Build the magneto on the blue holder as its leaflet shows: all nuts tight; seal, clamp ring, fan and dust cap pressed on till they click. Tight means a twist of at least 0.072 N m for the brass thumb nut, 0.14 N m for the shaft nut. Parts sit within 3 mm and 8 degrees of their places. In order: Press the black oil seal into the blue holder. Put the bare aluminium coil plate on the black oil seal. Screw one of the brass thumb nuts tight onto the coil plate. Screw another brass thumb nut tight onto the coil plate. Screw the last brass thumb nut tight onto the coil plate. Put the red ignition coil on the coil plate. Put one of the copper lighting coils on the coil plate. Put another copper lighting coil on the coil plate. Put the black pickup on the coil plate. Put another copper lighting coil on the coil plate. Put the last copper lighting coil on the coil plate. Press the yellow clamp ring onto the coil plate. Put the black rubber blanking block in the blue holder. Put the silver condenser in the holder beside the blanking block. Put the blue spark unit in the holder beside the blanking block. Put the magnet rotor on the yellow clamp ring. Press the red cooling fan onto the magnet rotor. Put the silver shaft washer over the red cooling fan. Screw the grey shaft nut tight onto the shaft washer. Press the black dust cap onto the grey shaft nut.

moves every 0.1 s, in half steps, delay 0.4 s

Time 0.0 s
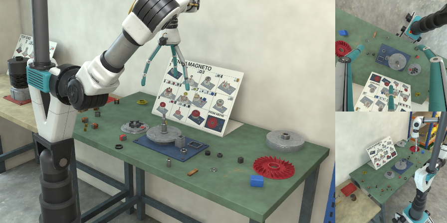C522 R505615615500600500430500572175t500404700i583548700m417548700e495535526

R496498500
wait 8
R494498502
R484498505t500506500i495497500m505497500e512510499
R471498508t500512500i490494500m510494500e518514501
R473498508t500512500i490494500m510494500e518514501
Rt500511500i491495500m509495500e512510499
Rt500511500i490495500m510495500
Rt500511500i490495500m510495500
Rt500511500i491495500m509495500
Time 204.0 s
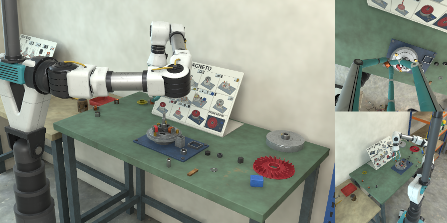C522 R493650662493600498564503423014t500480699i502501698m485509699e509603579

R508582492
R498550498
hold
hold
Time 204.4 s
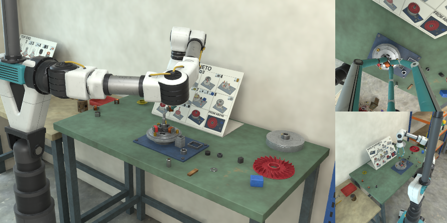C522 R511656652492600497577504436014t500480699i502501698m485509699e507605568

R496498500t500510497i491495496m513491495
hold
hold
R496502498
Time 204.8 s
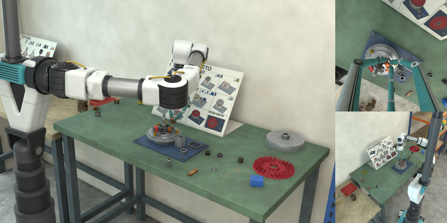C522 R512667651493600497578504437014t500480699i502501698m485509699e506607565

R496506498
R496508498
R496506500
R496506500
R498508500
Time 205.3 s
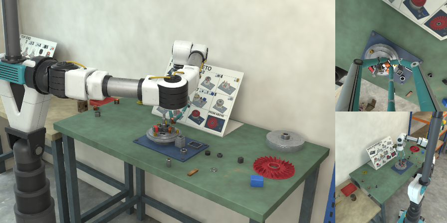C522 R512668651493600497578504437014t500480699i502501698m485509699e506607565

R498518498
R498526498
R496524498
R496516500
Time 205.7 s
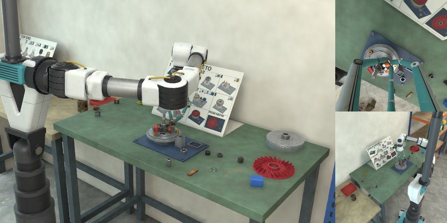C522 R512670651493600497578504437014t500480699i502501698m485509699e506608565

hold
hold
R498500500i492495496m513490494
hold
